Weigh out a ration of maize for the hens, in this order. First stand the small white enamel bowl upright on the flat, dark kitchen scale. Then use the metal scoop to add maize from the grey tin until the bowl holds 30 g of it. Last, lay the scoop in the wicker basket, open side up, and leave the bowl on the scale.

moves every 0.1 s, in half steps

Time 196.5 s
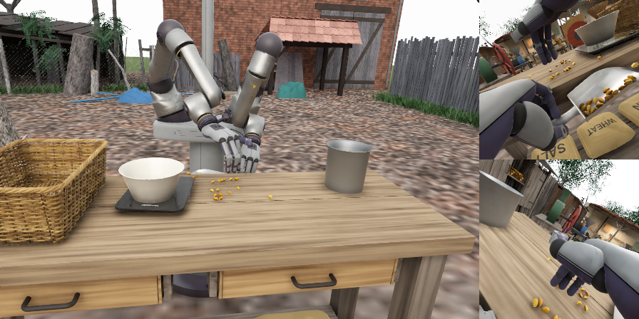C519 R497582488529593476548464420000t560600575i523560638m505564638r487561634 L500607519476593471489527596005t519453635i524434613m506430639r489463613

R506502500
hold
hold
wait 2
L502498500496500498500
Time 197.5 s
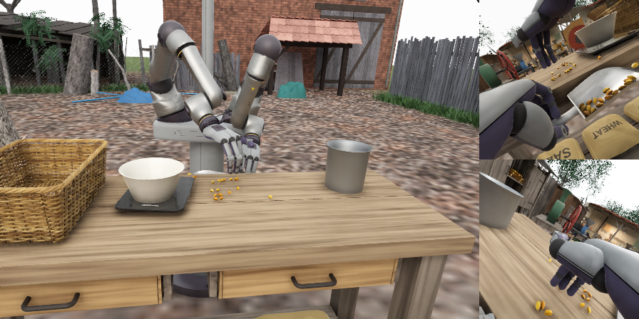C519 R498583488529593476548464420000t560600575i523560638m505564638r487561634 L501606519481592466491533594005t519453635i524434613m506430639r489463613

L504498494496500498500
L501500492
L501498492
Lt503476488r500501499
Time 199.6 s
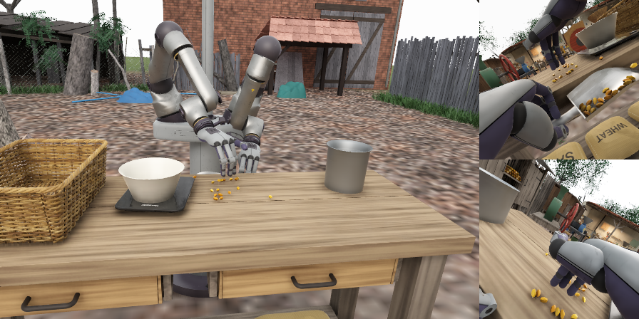C519 R493585487529593475546464419000t560600575i523560638m506567638r487561634 L502606518482591463491536593004t519454635i524435613m506431639r489465613

R470530502
R484528505
R491520515
R490512525500498500500
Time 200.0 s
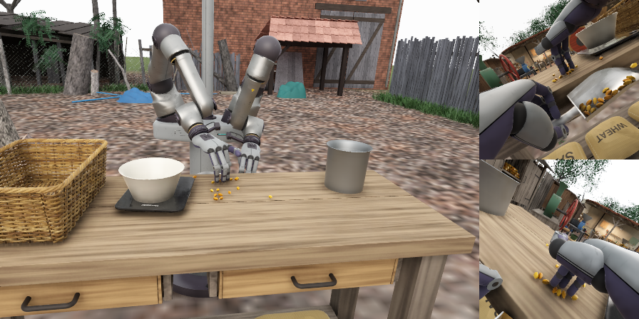C519 R488591490529593476545465418000t560600575i523560638m506567638r487561634 L502606518482591463491536593004t519454635i524435613m505431639r489465613

R488504531498496498500
R488500533500496500500
R487500535500496500500
R488502533500496500500
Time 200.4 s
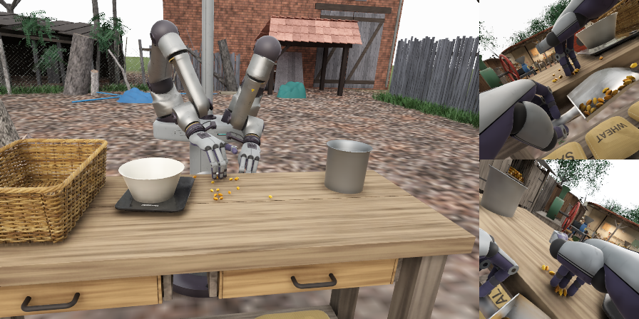C519 R485591497530592476548464420000t560600575i523560638m506567638r487561634 L502606518482591463491536593004t519454635i524435613m506431639r489465613

R490502527
R493500519500498500500
R497500512
R498500504
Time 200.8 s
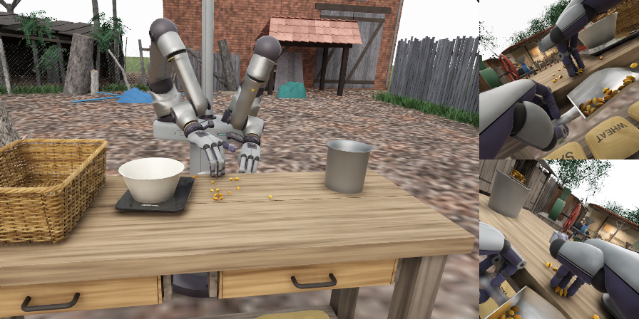C519 R484591501530592476548464420000t560600575i523560638m506567638r487561634 L502606518482591463491536593004t519454635i524435613m505431639r489465613

hold
hold
hold
hold
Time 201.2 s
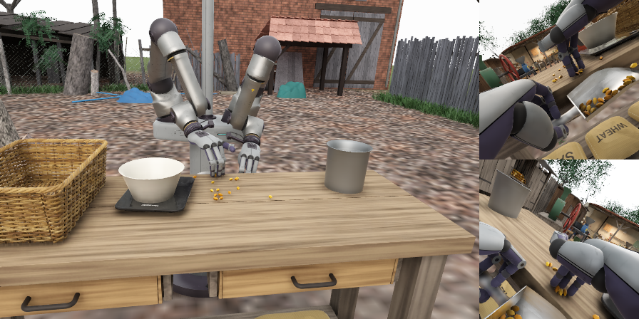C519 R484591501530592476549464420000t560600575i523560638m505567638r487561634 L502606518482591463491536593004t519454635i524435613m506431639r489465613

hold
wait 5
R498500506
R497500514
R494500523
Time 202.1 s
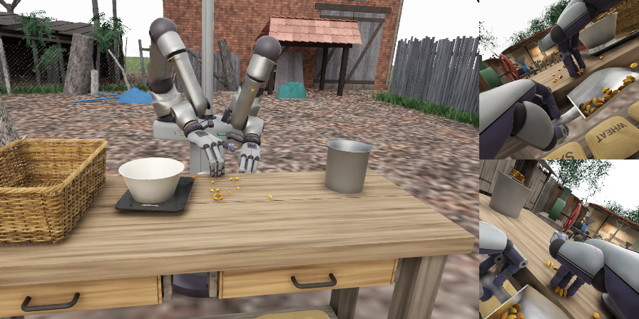C519 R484591502530592476549464420000t560600574i523560638m505567638r487561634 L502606518482591463491536593004t519454635i524435613m506431639r489465613

R492500529
R492498531
R494496529
R498488520
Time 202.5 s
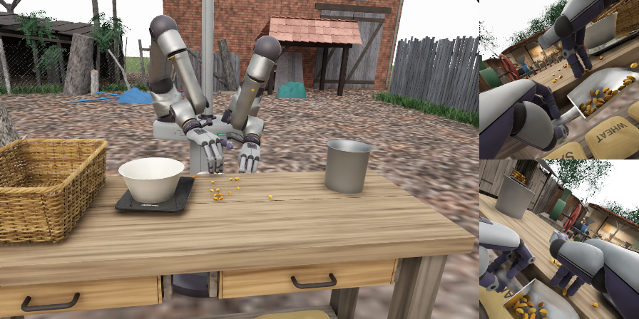C519 R482590509530592476548464420000t560600575i523560638m505567638r487561634 L502606518482591463491536593004t519454635i524435613m506431639r489465613

R505480508
R517476487
R529478466
R542486451
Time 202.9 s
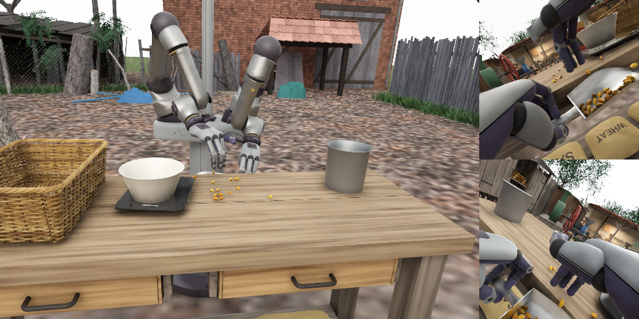C519 R485586506530592476548464420000t560600575i523560638m506567638r487561634 L502606518482591463491536593004t519454635i524435613m506431639r489465613

R550494442
R552498442500498500500
R544500449
R535502459500498500500
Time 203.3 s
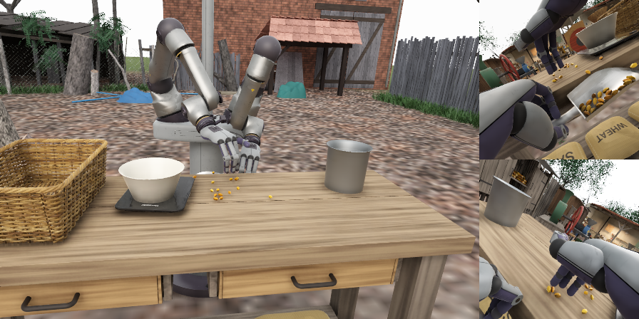C519 R496585494530593477549465421000t560600575i523560638m505567638r487561634 L502606518482591463491536593004t519454635i524435613m505431639r489465613

R524502474
R511502487
R504500496
hold
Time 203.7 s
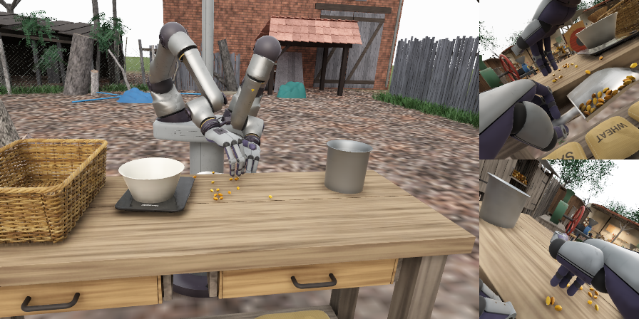C519 R499586491530593477550465421000t560600575i523560638m505567638r487561634 L502606518482591463491536593004t519454635i524435613m506431639r489465613

hold
R500506500500496500500
R500514500500492500500
R498522500500490500500
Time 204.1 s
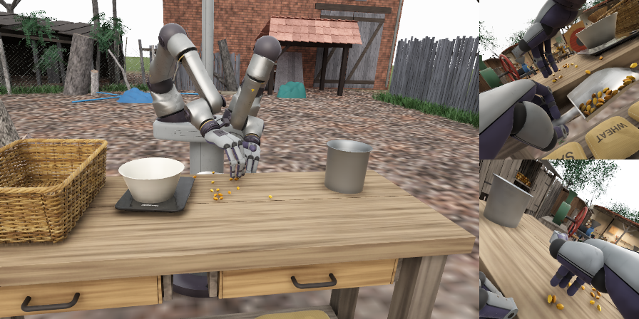C519 R499587491531593478552465422000t560600574i523560638m505567638r487561634 L502606518482591463491536593004t519454635i524435613m505431639r489465613

R496524504500490500500
R489518513500494498500
R481508519500496498500
R476502522500498500500
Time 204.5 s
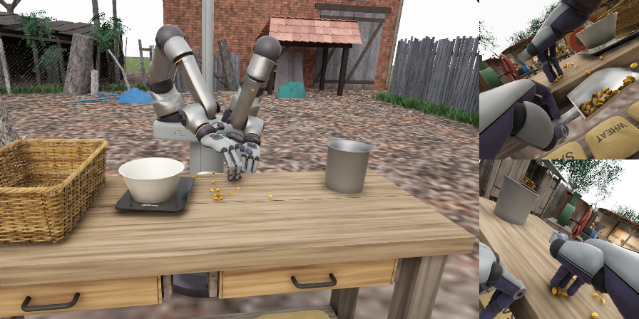C519 R496591494532593480556464426000t560600575i523560638m505567638r487561634 L502606518482591463491536593004t519454635i524435613m506431639r489465613

R476500524
R476502526
R474502526
R474500524500502500500
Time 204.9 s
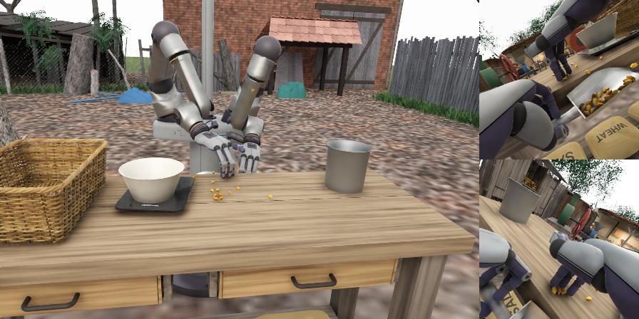C519 R491591499532592480556464425000t560600575i523560638m505567638r487561634 L502606518482591463491536593004t519454635i524435613m506431639r489465613

R476500526500504500500
R478500526500506500500
R478500526500506500500
R478502528502506500500
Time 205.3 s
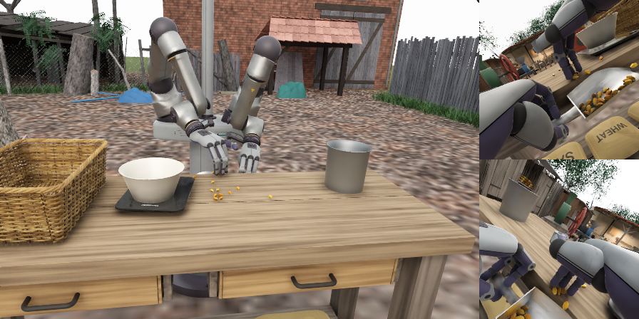C519 R486590504532592478553464424000t560600575i523560638m505567638r487561634 L502606518482591463491536593004t519454635i524435613m505431639r489465613

R480502528502504502500
R484500527500506502500
R486500527500506500500
R488500525500504500500
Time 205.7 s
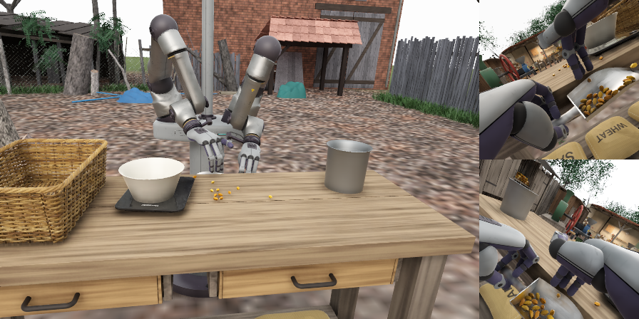C519 R482591511530592477550464421000t560600575i523560638m506567638r487561634 L502606518482591463491536593004t519454635i524435613m506431639r489465613

R489498519500504500500
R496488506
R503478492
R514476471
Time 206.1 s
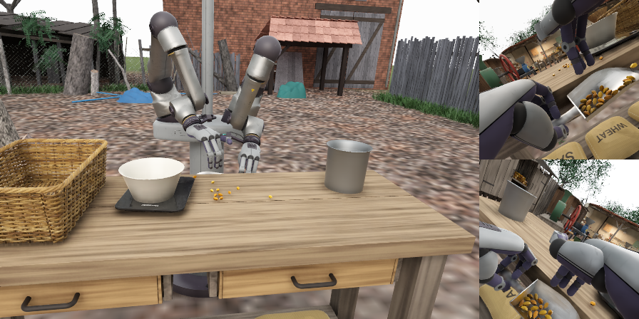C519 R482587511530592477549464420000t560600575i523560638m506567638r487561634 L502606518482591463491536593004t519454635i524435613m506431639r489465613

R524480452500500498500
R535486433498500498500
R542492419496500498500
R546496412494500496500
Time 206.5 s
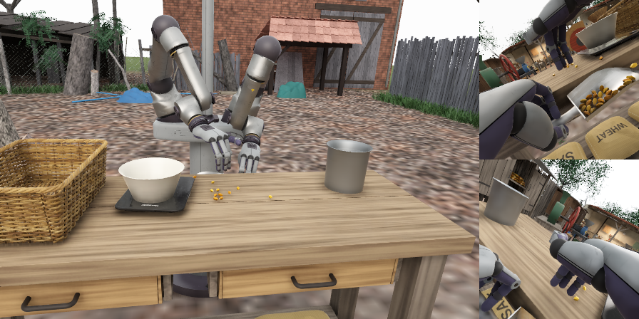C519 R490585496531592475548462421000t560600575i523560638m506567638r487561634 L502606518482591463491536593004t519454635i524435613m506431639r489465613

R544498414494500496500
R533498431
R522498452496500498500
R512498475
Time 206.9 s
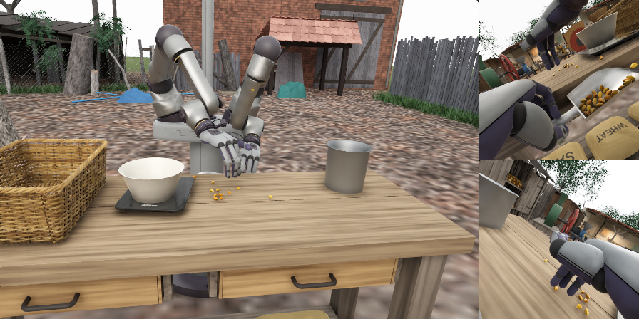C519 R497584483533590473548459422000t560600575i523560638m505567638r487561634 L502606518482591463491536593004t519454635i524435613m506431639r489465613

hold
hold
hold
R519502487498494498500
R542502471496486494500
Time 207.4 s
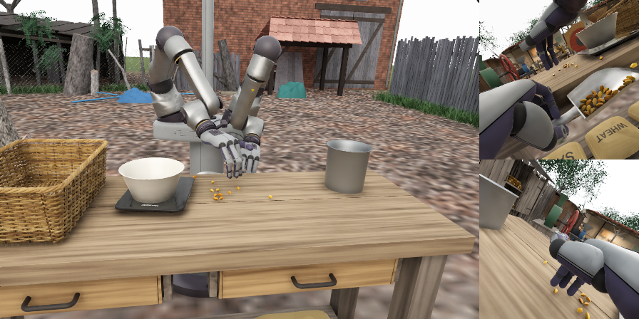C519 R499584481534590472549458423000t560600575i523560638m505567638r487561634 L502606518482591463491536593004t519454635i524435613m506431639r489465613

R561502457493480492500
R574502448491476491500
R578504448489476491500
R571504453491478493500
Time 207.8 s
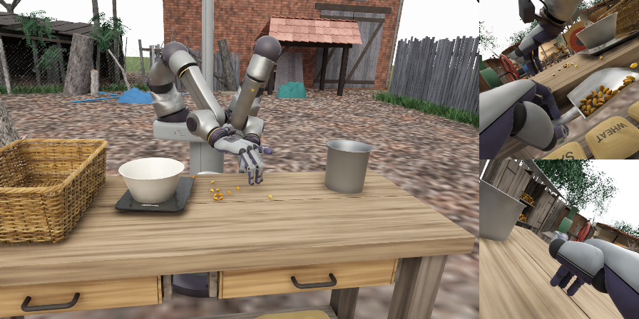C519 R514585471543586474558451435000t560600575i523560638m505567638r487561634 L502606518482591463491536593004t519454635i524435613m506431639r489465613

R555504460494482494500
R543508465496484494500
R530514474498488496500
R519522483498492498500
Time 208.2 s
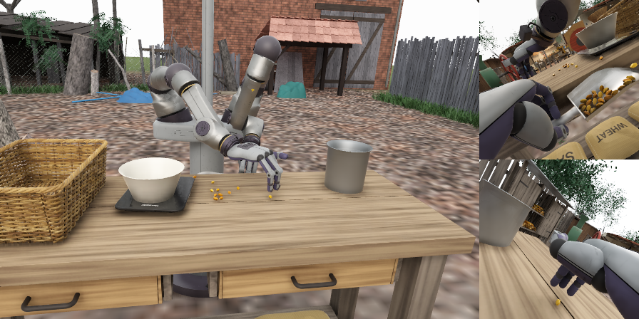C519 R523586464547585477564449443000t560600574i523560638m506567638r487561634 L502606518482591463491536593004t519454635i524435613m506431639r489465613

R507522491
R494522500500498498500
R479514510
R467506517502500500500
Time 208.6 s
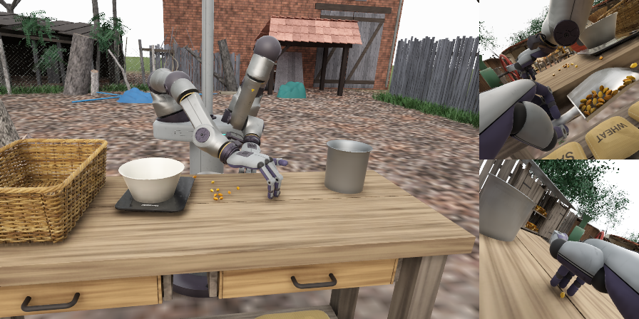C519 R523591464549584478565448445000t560600575i523560638m505567638r487561634 L502606518482591463491536593004t519454635i524435613m506431639r489465613

R463500521502500502500
R460500523502500504500
R460500523502502504500
R461500521504504504500
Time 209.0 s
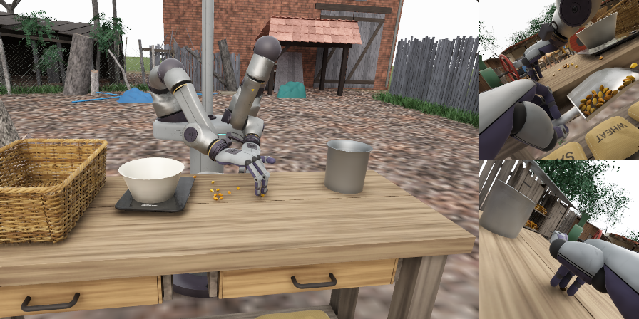C519 R515591468548585478566449444000t560600575i523560638m505567638r487561634 L502606518482591463491536593004t519454635i524435613m505431639r489465613

R462500523504506506500
R462500523504506506500
R464500525504506506500
R464500525504508506500
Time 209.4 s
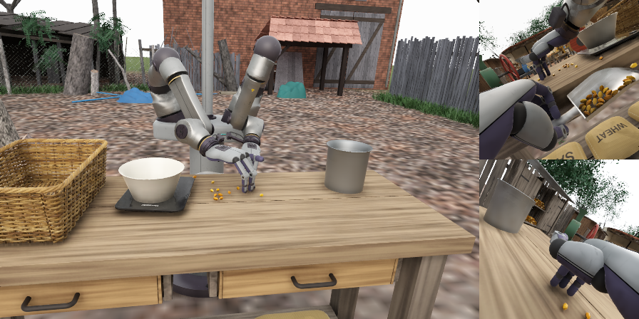C519 R507591473544587479565453440000t560600575i523560638m506567638r487561634 L502606518482591463491536593004t519454635i524435613m506431639r489465613

R468498528504512506500
R470498532504514506500
R475498536506516506500
R475500536506516506500
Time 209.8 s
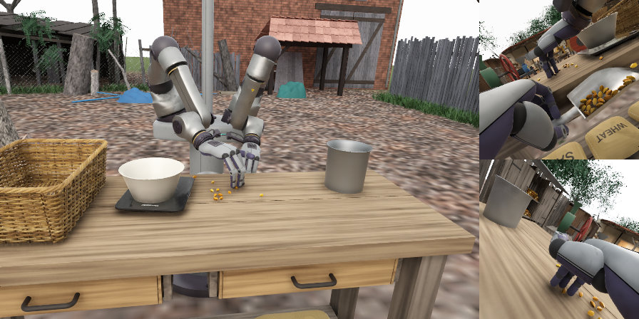C519 R499591479539589477560457433000t560600575i523560638m506567638r487561634 L502606518482591463491536593004t519454635i524435613m506431639r489465613

R475500538504514506500
R477500538504510504500
R479500538504508504500
R479500538504508504500
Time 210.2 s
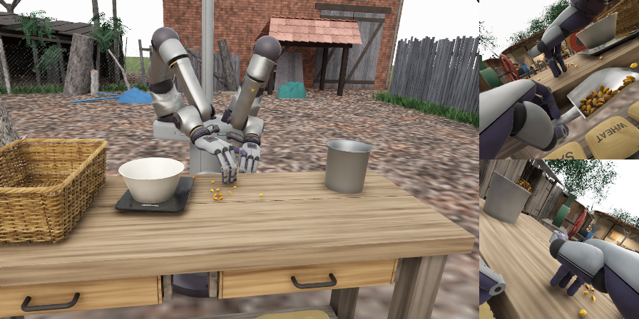C519 R493591488534591477554461426000t560600574i523560638m506567638r487561634 L502606518482591463491536593004t519454635i524435613m505431639r489465613

R479500540504508504500
R479502540504506502500
R481500538502504502500
R482500533502504502500
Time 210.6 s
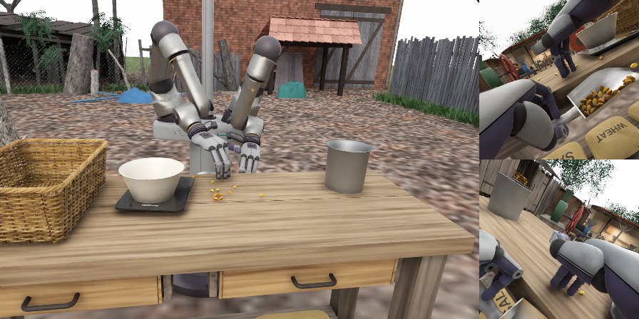C519 R488591498531592477551464422000t560600575i523560638m506567638r487561634 L502606518482591463491536593004t519454635i524435613m505431639r489465613

R484502531
R486500531
R486500533
R486500533500502500500
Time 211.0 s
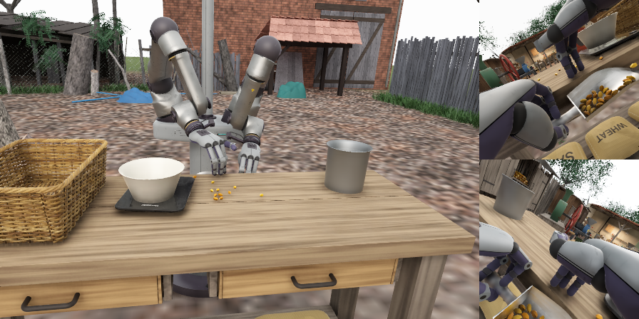C519 R485591505530593477550464421000t560600575i523560638m506567638r487561634 L502606518482591463491536593004t519454635i524435613m505431639r489465613

R488500531
R488500529
R488500527
R490498523
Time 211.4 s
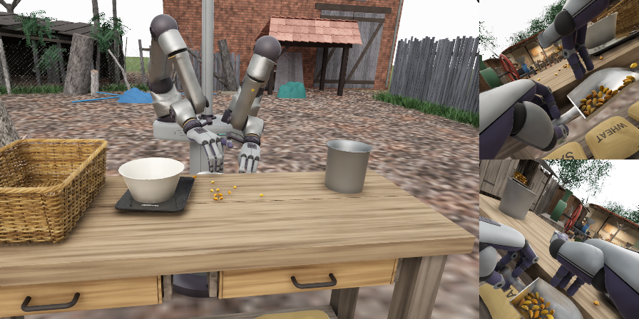C519 R482590511530592477549464421000t560600575i523560638m505567638r487561634 L502606518482591463491536593004t519454635i524435613m506431639r489465613

R497488510
R502480494500502500500
R510476467500504500500
R516478443498508498500
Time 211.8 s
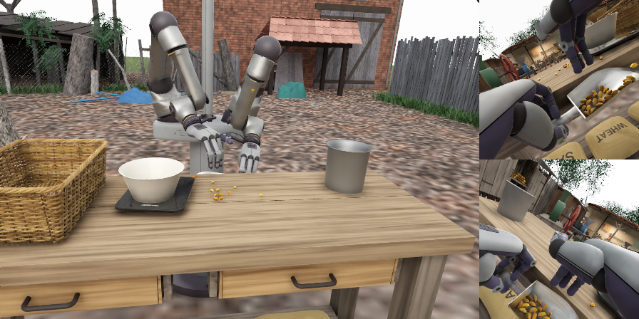C519 R482587510530592476548464420000t560600575i523560638m506567638r487561634 L502606518482591463491536593004t519454635i524435613m505431639r489465613

R522486418496512498500
R525494402494516498500
R526498394492518497500
R524498398492518497500
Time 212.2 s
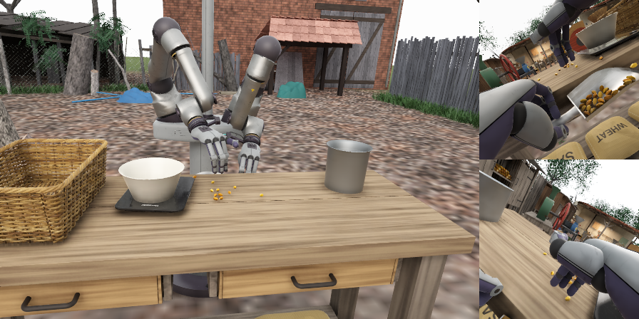C519 R487585489529591469538460417000t560600575i523560638m506567638r487561634 L502606518482591463491536593004t519454635i524435613m505431639r489465613

R520498416494514496500
R514498441496510496500
R506500469496506498500
hold
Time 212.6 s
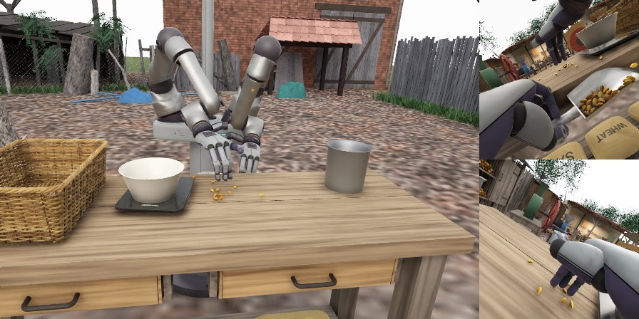C519 R491584476528589465531457415000t560600575i523560638m505567638r487561634 L502606518482591463491536593004t519454635i524435613m506431639r489465613

hold
hold
Rm500495500
hold
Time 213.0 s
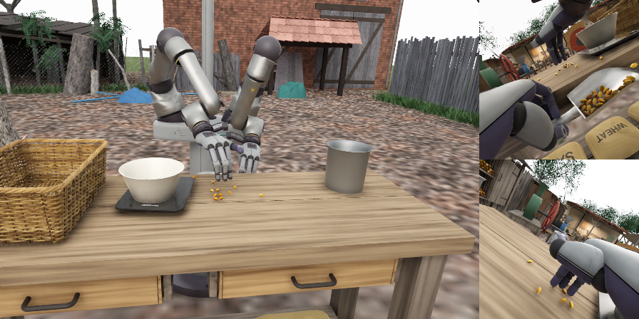C519 R491584476528589464531456416000t560600575i523560638m505564638r487561634 L502606518482591463491536593004t519454635i524435613m506431639r489465613

hold
hold
hold
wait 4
R519500491500492498500
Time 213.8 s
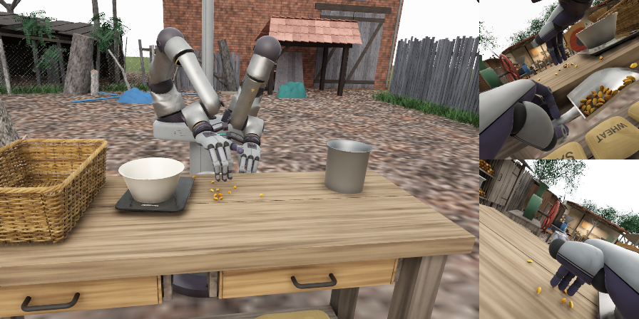C519 R491584476528589464531456416000t560600575i523560638m506562638r487561634 L502606518482591463491536593004t519454635i524435613m506431639r489465613

R541500483498482498500
R560500477496472496500
R570502475494468496500
R568504475496468496500
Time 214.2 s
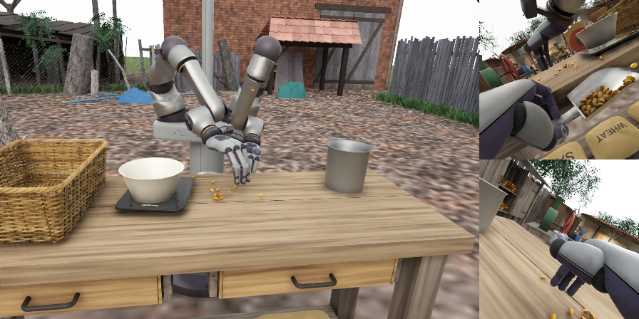C519 R505585471537587468547453425000t560600575i523560638m506562638r487561634 L502606518482591463491536593004t519454635i524435613m506431639r489465613

R560502477496470496500
R556502478496472496500
R551502480496476496500
R541504481498480496500
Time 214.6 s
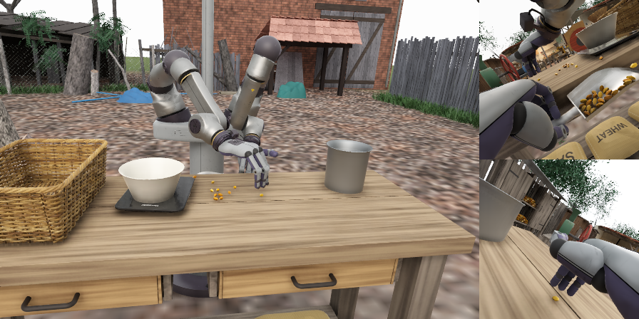C519 R516585466544586474560451437000t560600575i523560638m506562638r487561634 L502606518482591463491536593004t519454635i524435613m505431639r489465613

R531508480498484496500
R523514482498486498500
R513520487500490498500
R506524494
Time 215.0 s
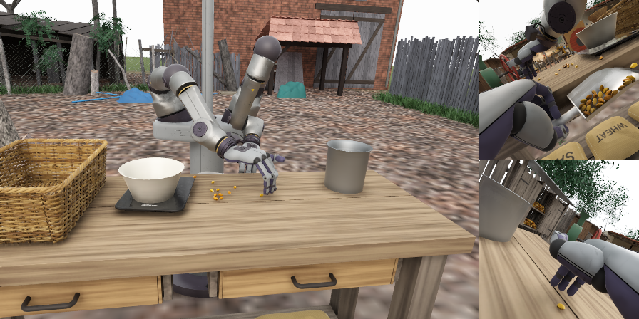C519 R521588463546586478565450442000t560600575i523560638m505562638r487561634 L502606518482591463491536593004t519454635i524435613m505431639r489465613

R496524498500498500500
R486516507
R477508512500500500500
R473502516
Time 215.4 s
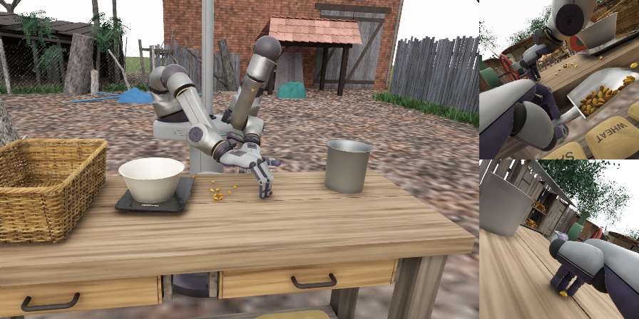C519 R517591465546586478565450443000t560600575i523560638m506563638r487561634 L502606518482591463491536593004t519454635i524435613m505431639r489465613

R471500516502500502500
R477500514
R483500509
R490502505500500502500
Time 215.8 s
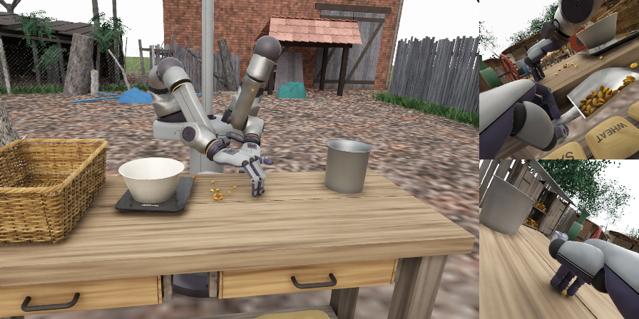C519 R513591468546586479566451442000t560600575i523560638m506562638r487561634 L502606518482591463491536593004t519454635i524435613m505431639r489465613

hold
hold
Rm500500499
hold
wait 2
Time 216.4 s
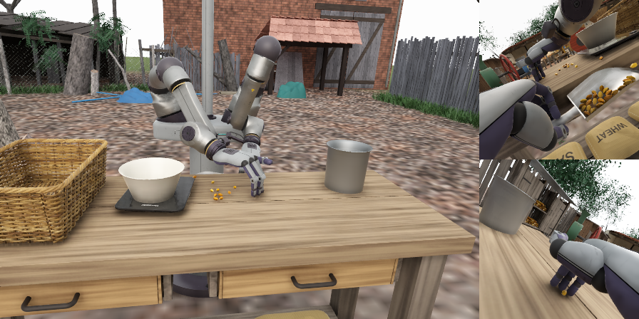C519 R513591468545587479566452442000t560600575i523560638m506562637r487561634 L502606518482591463491536593004t519454635i524435613m506431639r489465613

hold
Rm500500501
R498500502
R494500504502502500500
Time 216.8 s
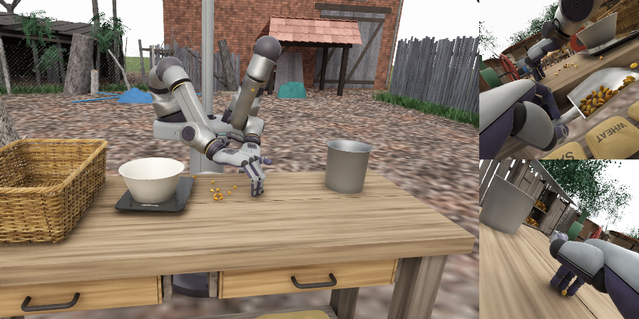C519 R512591468545587479566452442000t560600575i523560638m506563638r487561634 L502606518482591463491536593004t519454635i524435613m506431639r489465613

R487500509
R479502514502504502500
R471502518502504504500m500500499
R472502522502506504500
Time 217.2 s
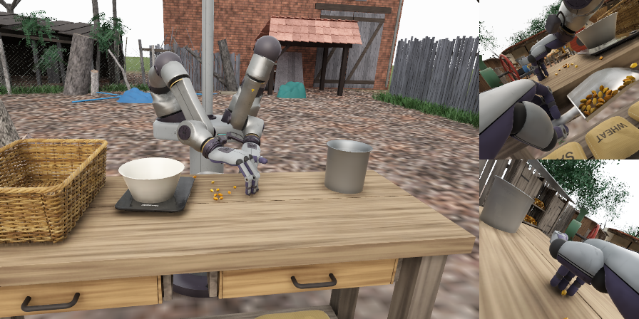C519 R509591470544587479565453440000t560600575i523560638m505563638r487561634 L502606518482591463491536593004t519454635i524435613m505431639r489465613

R470502522502508504500m500498498
R472500524504510504500m500497498
R472500524504510504500m500496499
R474500528504512504500
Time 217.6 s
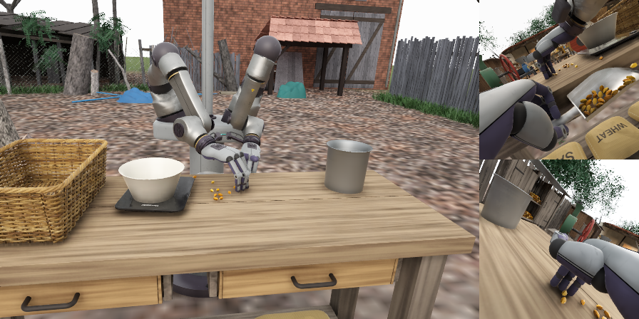C519 R501591476540589477561455435000t560600575i523560638m505562637r487561634 L502606518482591463491536593004t519454635i524435613m505431639r489465613

R474502530504512502500m500498501
R476502532502512502500m500499502
R476504532504512504500m500500502
R480504534504512504500m500499500
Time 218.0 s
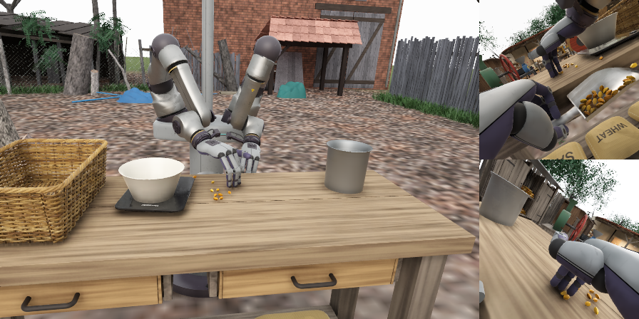C519 R496591482537589475555457429000t560600575i523560638m505564640r487561634 L502606518482591463491536593004t519454635i524435613m505431639r489465613

R479506536504510504500m500497497
R481506538504506502500
R483504537504506502500m500496496
R483504537502506502500m500495496
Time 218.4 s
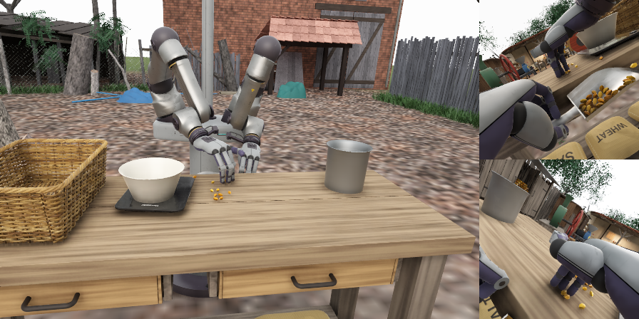C519 R491591490534590474551459425000t560600575i523560638m506563638r487561634 L502606518482591463491536593004t519454635i524435613m505431639r489465613

R485504535502504502500m500494496
R485502535502504502500m500496499
R487502535502504502500m500499502 L500500496
R488502531r500498499
